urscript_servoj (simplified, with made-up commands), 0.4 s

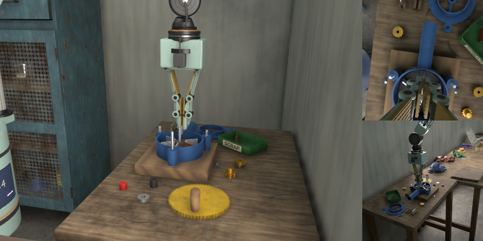R joints -14 29 115 1 37 -77, 671 169 116, -1 1 -100, 100 0 -1, 2. Torso joints 30. Base. Camera 877 -734 407, -22 93 -30, 97 23 1
servoj([-0.2508, 0.4986, 2.0099, 0.0200, 0.6381, -1.3376])
rq_move(252)
set_torso([0.030])
set_base([0.000, 0.000, 0.0000])

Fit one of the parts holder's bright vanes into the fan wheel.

servoj([-0.2554, 0.5026, 2.0149, -0.0044, 0.6276, -1.3148])
rq_move(255)
set_base([0.000, 0.000, 0.0001])
